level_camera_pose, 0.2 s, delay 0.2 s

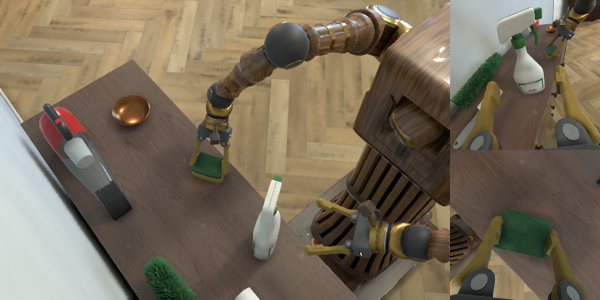R -75 1091 601, -18 79 -59, -95 0 30, 79. L 177 925 352, -89 34 31, 33 -1 95, 100. Camera 1919, -2 86 51, 100 3 0
R481773400482579441405500530079 L544731338411534531533499595100

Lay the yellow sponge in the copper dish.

R486773400481579442405500530077
